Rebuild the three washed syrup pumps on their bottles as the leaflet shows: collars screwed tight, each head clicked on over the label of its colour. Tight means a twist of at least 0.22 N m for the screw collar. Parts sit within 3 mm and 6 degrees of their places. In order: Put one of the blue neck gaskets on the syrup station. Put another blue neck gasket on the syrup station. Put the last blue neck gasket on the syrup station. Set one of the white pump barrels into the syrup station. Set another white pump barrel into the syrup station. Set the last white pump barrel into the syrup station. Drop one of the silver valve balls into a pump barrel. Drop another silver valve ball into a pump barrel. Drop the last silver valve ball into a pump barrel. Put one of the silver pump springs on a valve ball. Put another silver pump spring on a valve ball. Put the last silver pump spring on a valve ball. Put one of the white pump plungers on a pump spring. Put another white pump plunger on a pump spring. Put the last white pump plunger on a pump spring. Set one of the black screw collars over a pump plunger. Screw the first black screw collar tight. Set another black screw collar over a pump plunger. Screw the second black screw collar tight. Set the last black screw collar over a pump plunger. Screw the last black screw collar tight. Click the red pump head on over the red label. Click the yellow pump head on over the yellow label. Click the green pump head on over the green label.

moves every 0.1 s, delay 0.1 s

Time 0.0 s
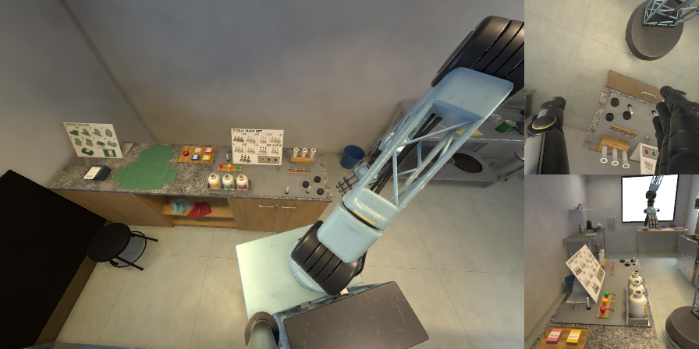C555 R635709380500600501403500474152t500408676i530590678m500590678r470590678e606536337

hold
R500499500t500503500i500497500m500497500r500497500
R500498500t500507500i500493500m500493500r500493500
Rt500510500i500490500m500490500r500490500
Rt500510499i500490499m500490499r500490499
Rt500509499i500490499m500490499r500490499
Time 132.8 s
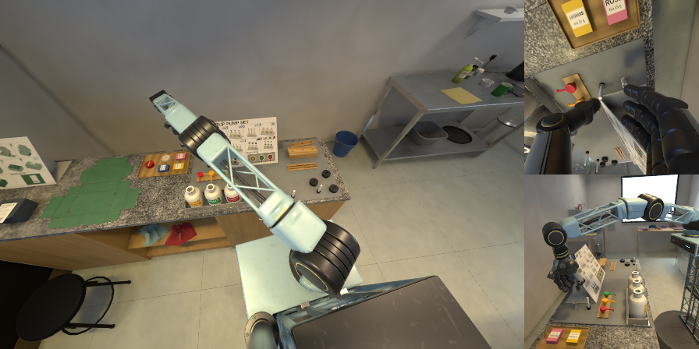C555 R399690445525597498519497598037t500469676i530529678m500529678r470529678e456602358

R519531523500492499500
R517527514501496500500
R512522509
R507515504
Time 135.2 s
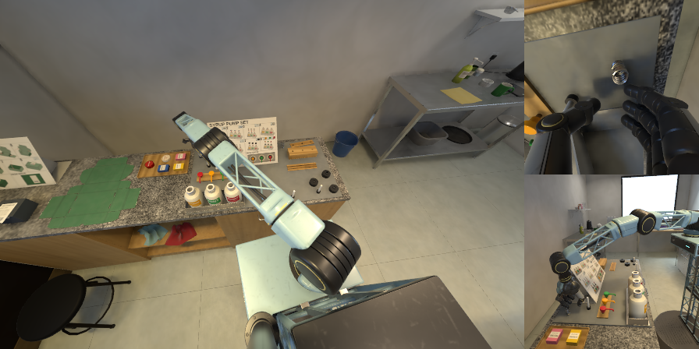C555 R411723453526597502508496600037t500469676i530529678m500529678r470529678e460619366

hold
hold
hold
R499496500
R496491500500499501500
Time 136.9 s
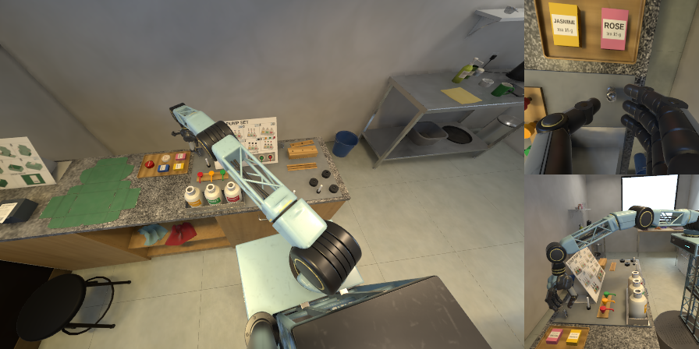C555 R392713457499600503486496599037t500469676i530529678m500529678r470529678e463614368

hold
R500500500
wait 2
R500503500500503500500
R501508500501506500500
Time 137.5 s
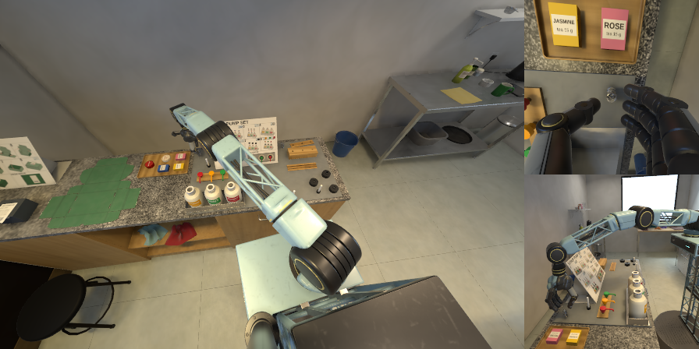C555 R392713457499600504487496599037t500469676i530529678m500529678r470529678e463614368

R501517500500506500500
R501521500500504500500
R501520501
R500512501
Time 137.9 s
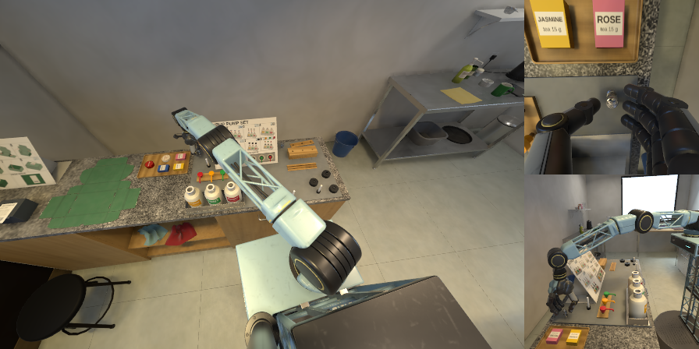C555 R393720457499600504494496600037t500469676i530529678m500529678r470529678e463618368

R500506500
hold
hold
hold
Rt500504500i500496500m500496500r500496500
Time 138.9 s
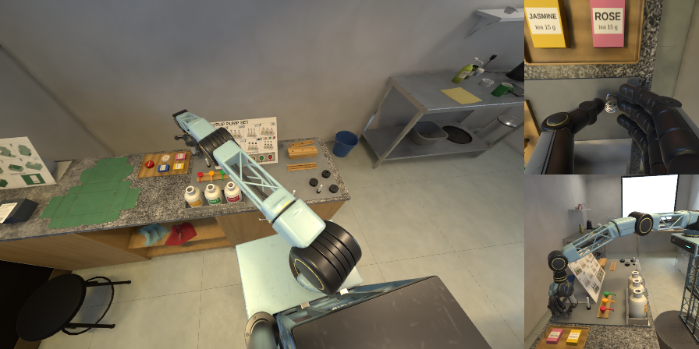C555 R392723458499600504494496600021t500477676i530520678m500521679r470520678e463621369

R501497500
R501493500t500504499i500497500m500495499r500498500
R500486498500501500500r500498500
R500478494500503500500
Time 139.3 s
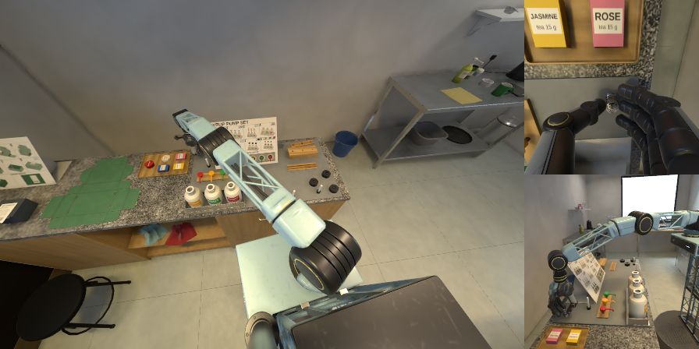C555 R393722458499600504494496600019t500479675i530518677m500521679r470519677e463620369

R501471486500506500500e494456489
R502467478500509500500e492445481
R503467470500511500500m500494498e492441476
R504468464500512500500e493441474
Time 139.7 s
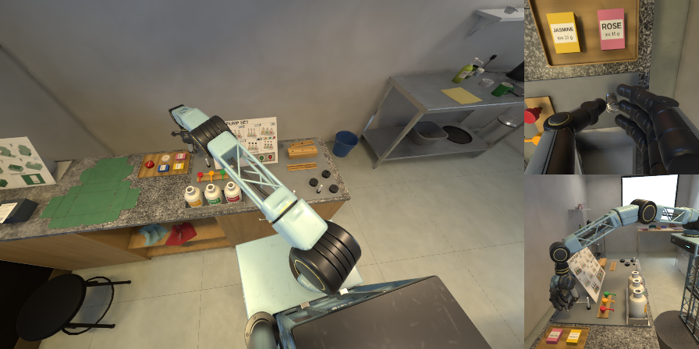C555 R393711452499600504502496600019t500479675i530517678m500521679r470517677e461603364

R505469460499512499500e496444470
R504470456499513499500
R503472453499513499500
R504474452499513499500
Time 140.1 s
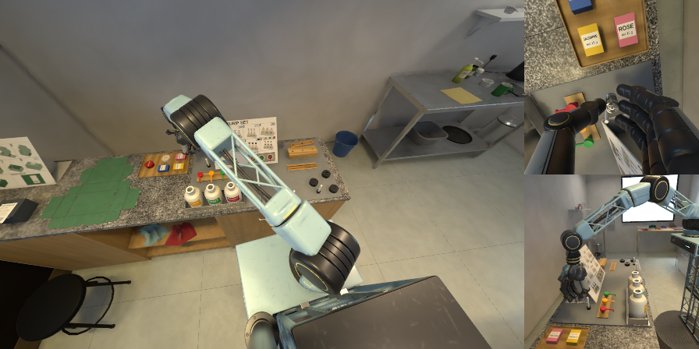C555 R395698436500600504520496598019t500479675i530517678m500521678r470517677e459578351

R505475451500513499500
R504476450500513499500
R504477450499513499500
R504479450499514499500
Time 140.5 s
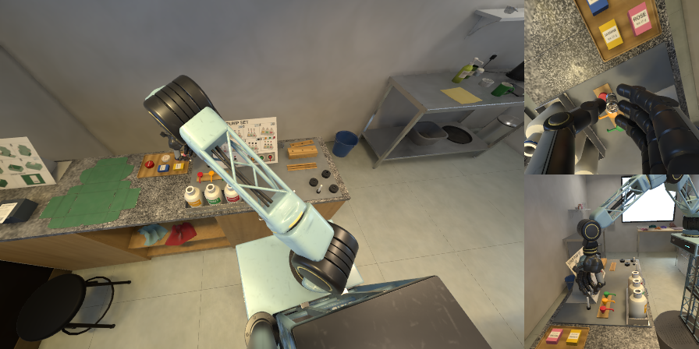C555 R397688415501600504538496592019t500479675i530517678m500521678r470517677e459559335

R505481450499514499500
R503482449499514499500
R503484451500514499500
R504487456500514499500
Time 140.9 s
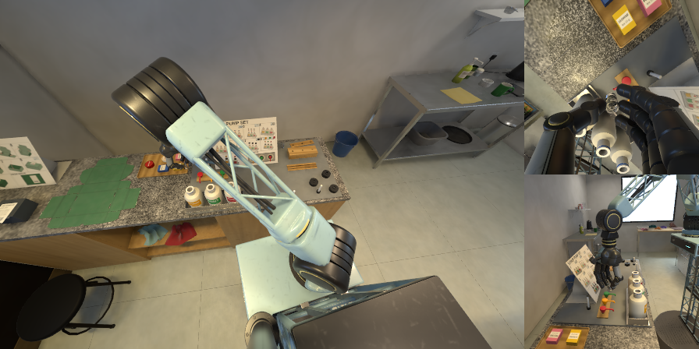C555 R399679394501600503557497582019t500479675i530517678m500521678r470517677e461546320

R504492462499513499500
R502499472499511499500
R501506482500508499500
R500509491
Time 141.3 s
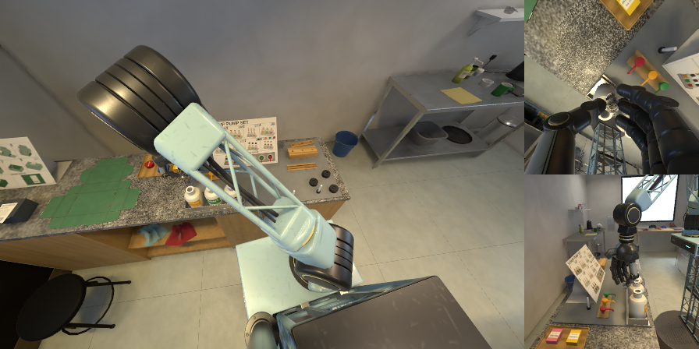C555 R400676378502600503571496570019t500479675i530516678m500521678r470517677e462539308

R500508497499501500500
R500504500499500500500
hold
hold
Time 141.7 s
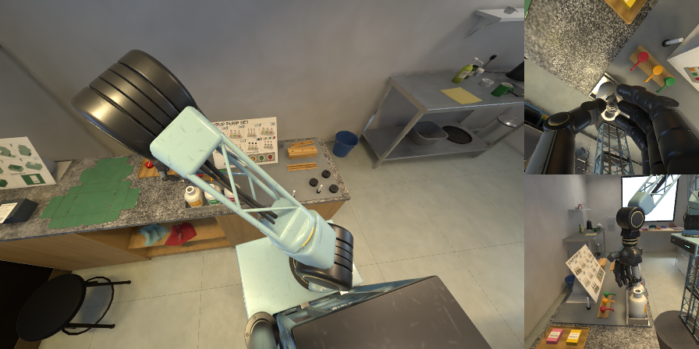C555 R400679375503600502574496568019t500479675i530516678m500521678r470517677e461540307

R500500500
hold
R501500501
hold
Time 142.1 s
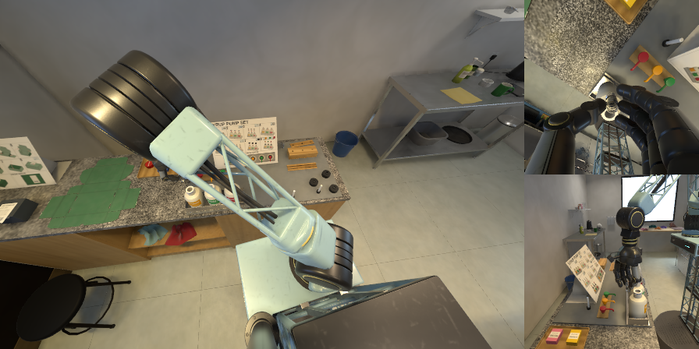C555 R400679375503600502573496568019t500479675i530516678m500521678r470517677e461540307

hold
hold
R502500497
R505500494
R510500489
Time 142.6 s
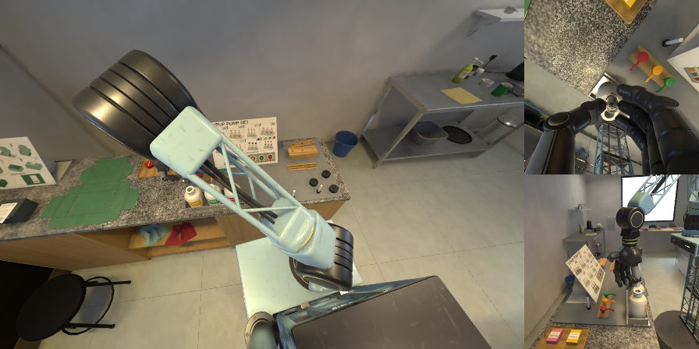C555 R401679375503600502573496568019t500479675i530516678m500521678r470517677e461539307

R514501485
R516502482500500499500
R516503482
R513504485
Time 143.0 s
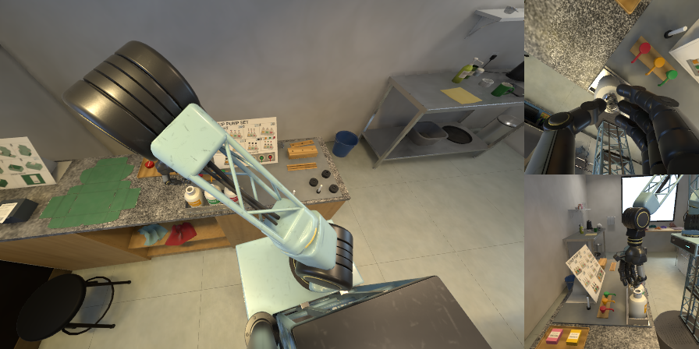C555 R406680369503600503573496568019t500479675i530516678m500521678r470517677e464536304

R509505490
R505507495
R501508498
R500508499
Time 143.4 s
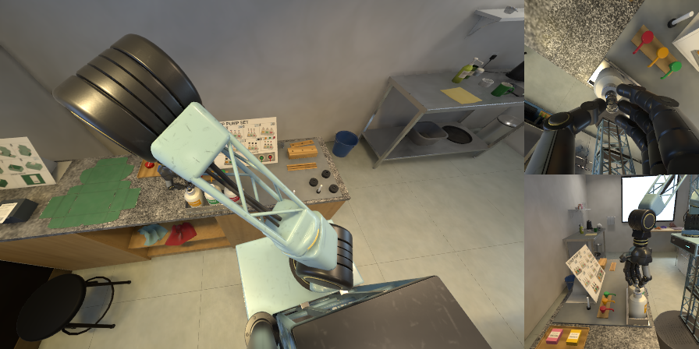C555 R410682365504600503573496568019t500479675i530516678m500521678r470517677e465534302

R500508500
R501507500
R501506500
hold
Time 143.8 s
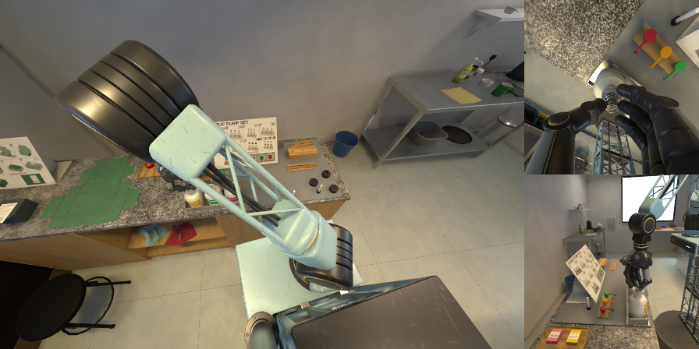C555 R410685365504600502573496568019t500479675i530516678m500521678r470517677e464536303

hold
hold
hold
R500501501t500502500m500495499
R500502500t500501500m500498500
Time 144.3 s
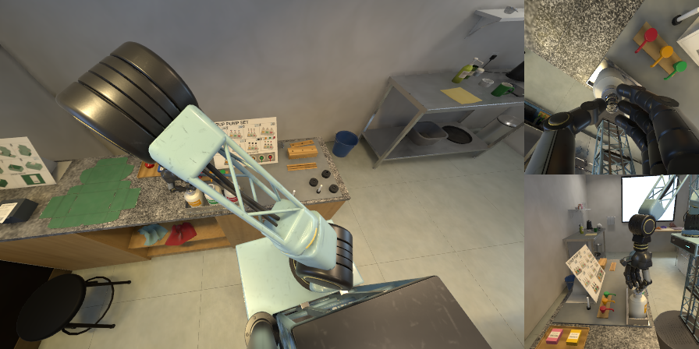C555 R410686365504600502573496568019t500479675i530516678m500521678r470517677e463536303

R500503500t500499500m500501500
Ri500501500r500501500
Ri500502500m500501500r500502500
Rt500499500m500501500
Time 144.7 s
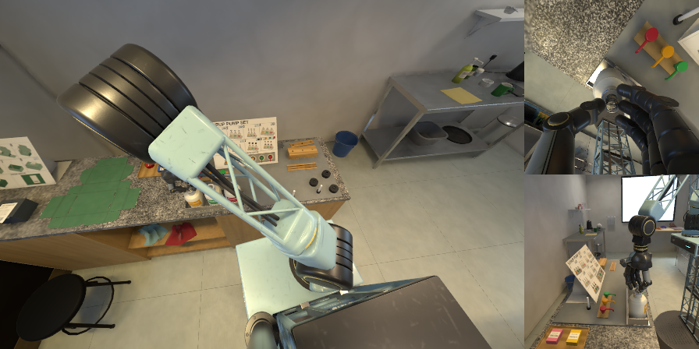C555 R410687365504600502573496568021t500477676i530517678m500522679r470518677e463537303

R501495500t500497500i500504500m500503500r500504500
R503489501t500493500i500509500m500506499r500508500
R513486504501495500500t500492500i500510501m500506500r500509501
R525486509501488501500t500494500m500505500
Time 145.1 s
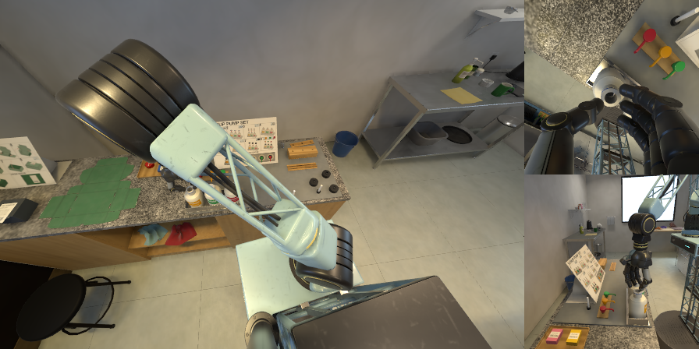C555 R411684365504600503573496568029t500474676i530523678m500526678r470523677e464535303

R539487515500483502500i500504500m500502500
R549488520500481502500i500502500r500502500
R554490522500480502500
R555491523500481502500
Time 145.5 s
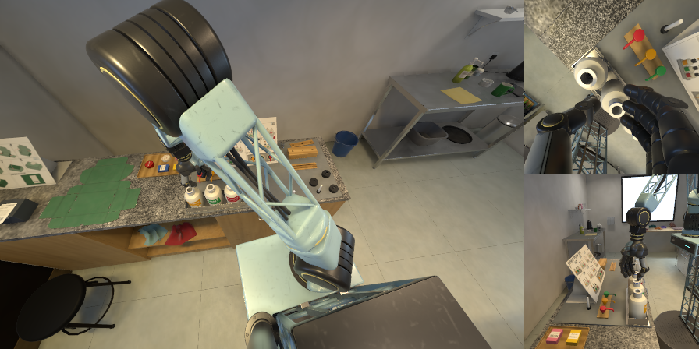C555 R427679372500600504554496584036t500469676i530528678m500529678r470528678e476527307

R555491524500482502500
R553492525500483502500
R551493525500484502500e533490516
R549494525499485501500
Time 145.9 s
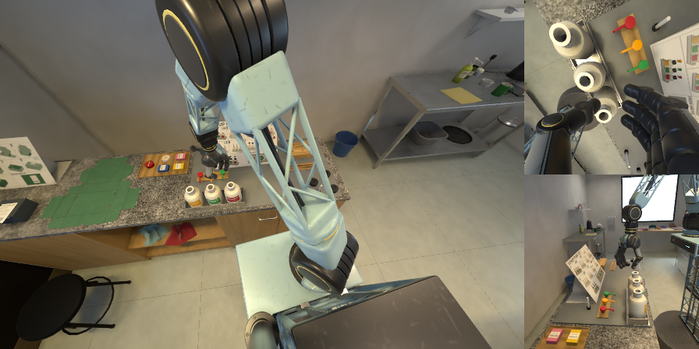C555 R450676382496600505530497595036t500469676i530529678m500529678r470529678e493520315

R548494524499485501500
R548495526500485502500
R548495527500485502500
R547496527499485502500
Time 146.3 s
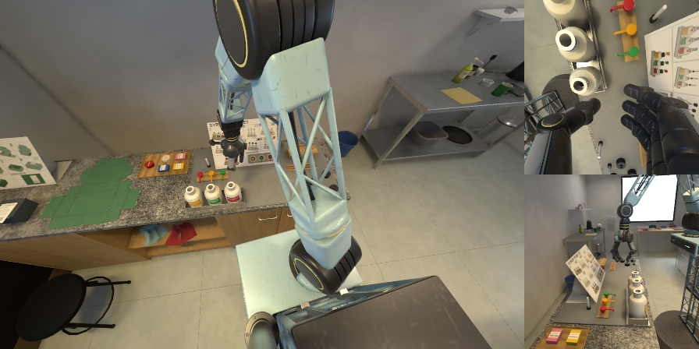C555 R470674393492600503508497600036t500469676i530529678m500529678r470529678e507517322

R545496527499486502500
R546497529500485502500
R547497530500485502500
R548498533499484502500
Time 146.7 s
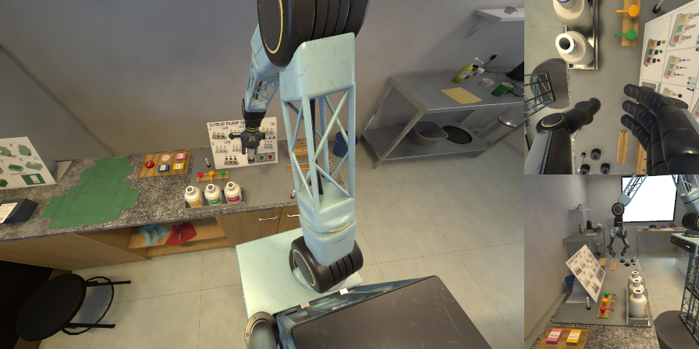C555 R490672405489599501486498599036t500469676i530529678m500529678r470529678e519517330

R549499535499483502500
R550499537499483502500
R549500538499482502500
R548501540500482502500
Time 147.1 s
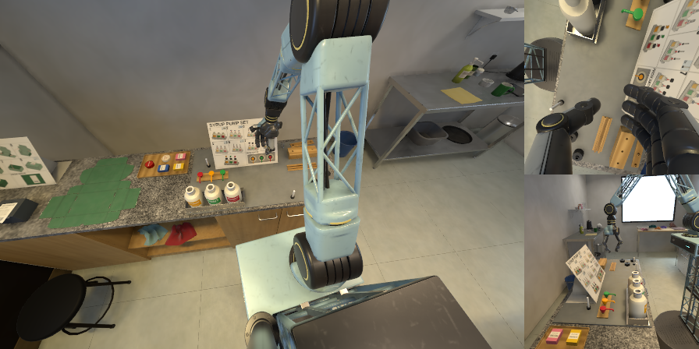C555 R510671420486599496462499592036t500469676i530529678m500529678r470529678e531521340

R546503541499482503500
R545505542499482503500
R544507543499481502500
R541509545499480502500
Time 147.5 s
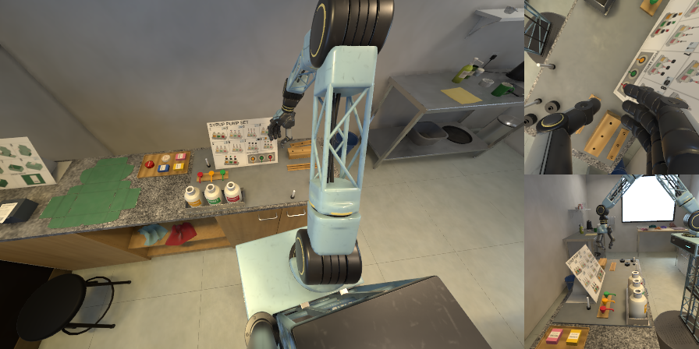C555 R529673437484598490438498579036t500469676i530529678m500529678r470529678e543529354

R539511546499480502500
R535515547499480502500
R531518547499479502500
R523522545499479502500
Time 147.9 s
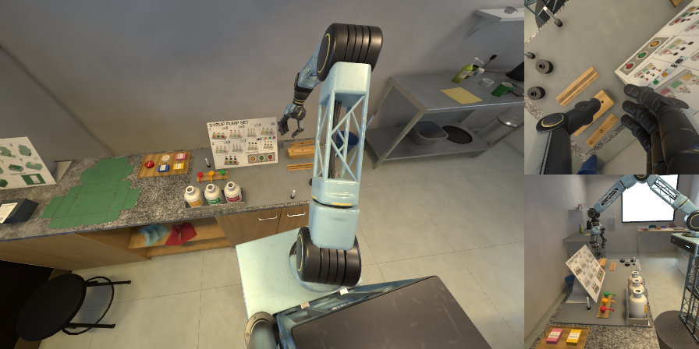C555 R545678457485597483417497556036t500469676i530529678m500529678r470529678e554545369

R516526541499480501500e503552535
R508531538500481501500e495553532
R497537533500482501500e491555530
R488543528500483501500
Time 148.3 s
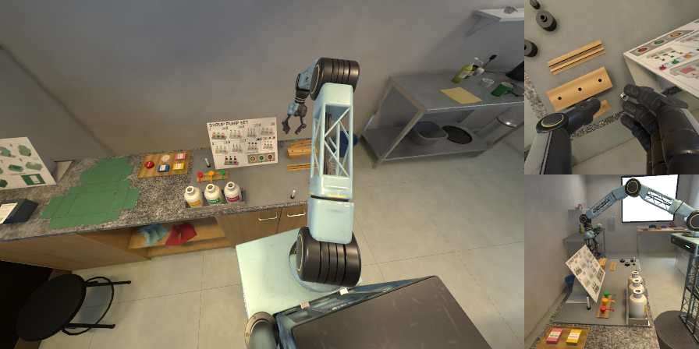C555 R552689474489597477405496530036t500469676i530529678m500529678r470529678e557568384

R480543519500487500500
R476539510500492500500
R477531504501496500500
R484525501
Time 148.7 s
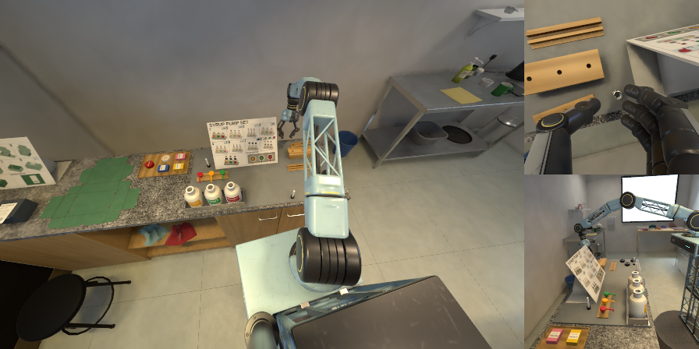C555 R544706481492596474401495514036t500469676i530529678m500529678r470529678e553589394

R491518500
R496513499
R499506500
hold
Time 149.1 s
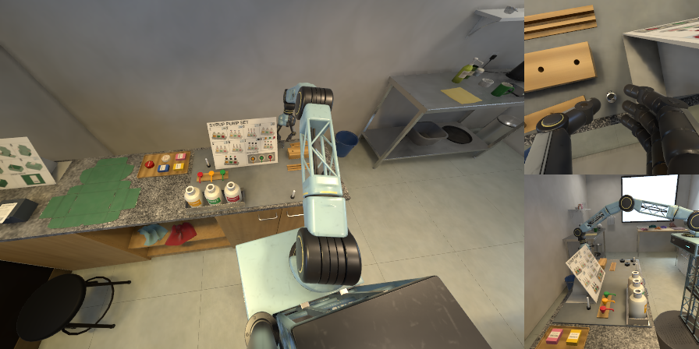C555 R541713481492596475401495513036t500469676i530529678m500529678r470529678e550594395

hold
hold
R501500500
hold
hold
